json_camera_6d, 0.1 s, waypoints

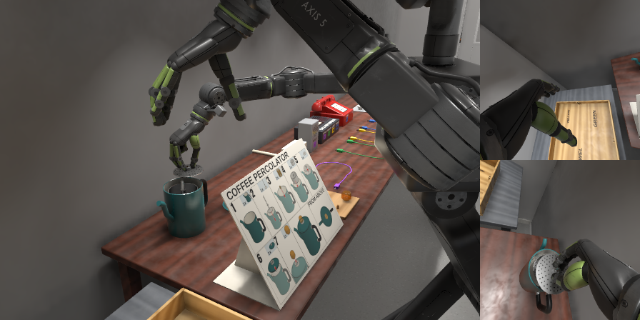R -158 16 1153, 5 94 35, -91 19 -38, 10, tips 15 32 124, 24 57 126, 7 56 125, -10 42 56, -22 42 51. L -59 -70 587, 4 92 38, 100 -1 -7, 96, tips 15 12 123, 21 -106 124, 4 -106 125, -13 -107 122, -28 -104 102. Base. Camera 1441, -3 -92 -38
{"right": {"position": [-0.158, 0.016, 1.153], "rotation": [0.421, 0.293, -0.858, -0.905, 0.192, -0.379], "gripper": 0.010, "thumb": [0.015, 0.032, 0.124], "index": [0.024, 0.057, 0.126], "middle": [0.007, 0.056, 0.125], "ring": [-0.010, 0.042, 0.056], "little": [-0.022, 0.042, 0.051]}, "left": {"position": [-0.059, -0.070, 0.587], "rotation": [0.062, -0.385, 0.921, 0.997, -0.011, -0.071], "gripper": 0.096, "thumb": [0.015, 0.012, 0.123], "index": [0.021, -0.106, 0.124], "middle": [0.004, -0.106, 0.125], "ring": [-0.013, -0.107, 0.122], "little": [-0.028, -0.104, 0.102]}, "base": [0.000, 0.000, 0.000]}

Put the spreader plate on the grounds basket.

{"right": {"position": [-0.176, 0.034, 1.148], "rotation": [0.417, 0.298, -0.859, -0.908, 0.182, -0.378], "gripper": 0.000, "thumb": [0.017, 0.038, 0.122], "index": [0.023, 0.051, 0.124], "middle": [0.006, 0.054, 0.124], "ring": [-0.010, 0.043, 0.057], "little": [-0.022, 0.042, 0.051]}, "left": {"position": [-0.059, -0.070, 0.587], "rotation": [0.062, -0.385, 0.921, 0.997, -0.010, -0.071], "gripper": 0.096, "thumb": [0.015, 0.012, 0.123], "index": [0.021, -0.106, 0.124], "middle": [0.004, -0.106, 0.125], "ring": [-0.013, -0.107, 0.122], "little": [-0.028, -0.104, 0.102]}, "base": [0.000, 0.000, 0.000]}
